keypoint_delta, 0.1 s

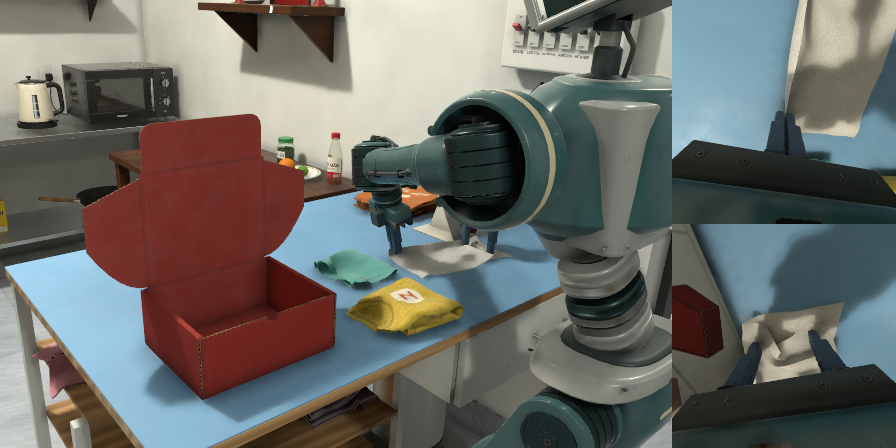R 370 556 1440, 0 100 0, 65 0 -76, 66. L 158 540 1367, 21 97 12, 48 1 -88, 2. Base. Camera 570, 1 33 94, 100 -3 0

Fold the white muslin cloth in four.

R512504500477500502524500497 L500500500498500505502500497 B500500500
